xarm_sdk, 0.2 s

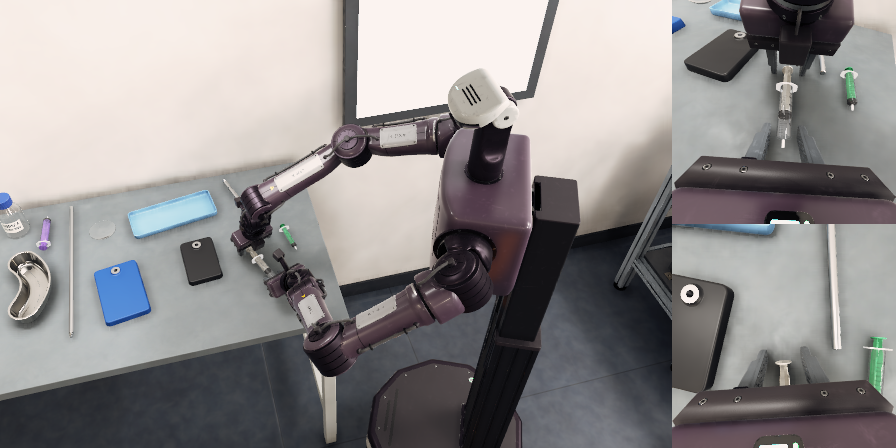R 665 -152 15, 26 -24 -93, -68 -74 0, 47. L 563 -55 17, 56 -52 -64, -68 -73 0, 37. Base. Camera 167 1044 1495, 13 -66 -74, -98 -19 -1
right.set_servo_cartesian([665.2, -151.8, 14.8, 179.9, -21.1, -42.6])
right.set_gripper_position(360)
left.set_servo_cartesian([563.1, -55.4, 16.5, 179.9, -50.3, -42.7])
left.set_gripper_position(287)
base.move(0.0, 0.0, 0.0)

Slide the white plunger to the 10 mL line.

right.set_servo_cartesian([665.2, -151.5, 14.5, 179.9, -21.1, -42.6])
right.set_gripper_position(361)
left.set_servo_cartesian([563.6, -55.7, 16.7, 179.8, -50.2, -42.6])
left.set_gripper_position(359)
base.move(0.0, 0.1, 0.0)
